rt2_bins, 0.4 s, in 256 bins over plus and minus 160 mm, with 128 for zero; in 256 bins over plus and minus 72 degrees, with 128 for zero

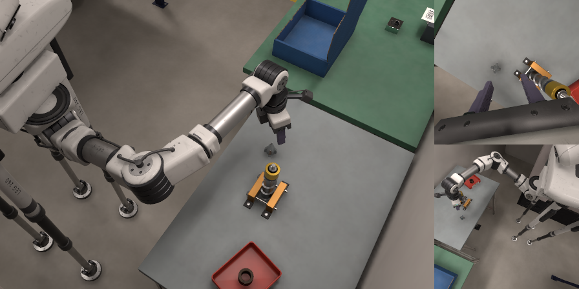R 755 276 994, 17 5 -98, 67 -74 8, 56. Base. Camera 877 -356 1932, -23 47 -85, 90 43 0

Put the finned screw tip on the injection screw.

0 121 151 77 123 142 149 125 128 128 128
